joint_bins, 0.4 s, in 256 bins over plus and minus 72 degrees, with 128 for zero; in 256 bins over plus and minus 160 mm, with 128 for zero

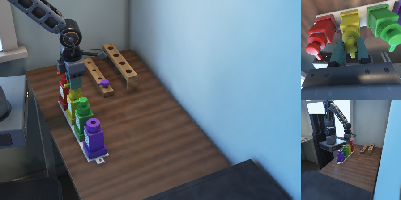R joints -6 0 137 0 42 -10, 352 30 928, 1 0 -100, 27 -96 1, 27. Torso joints 458. Base. Camera 345 -1092 1728, 19 76 -62, 98 -20 5

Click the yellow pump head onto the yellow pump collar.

128 131 129 128 125 128 42 128 128 128 128
